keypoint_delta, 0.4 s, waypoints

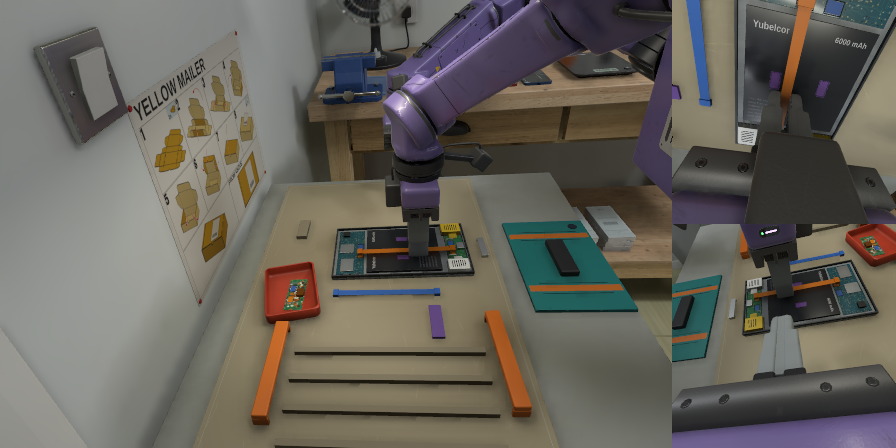R 96 359 678, -7 45 -89, -100 0 8, 0. L 84 413 553, 0 100 0, 7 0 100, 9. Base. Camera 449, -6 55 83, 99 10 0

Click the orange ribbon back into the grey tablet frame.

R500500500 L500503500501499510499499490
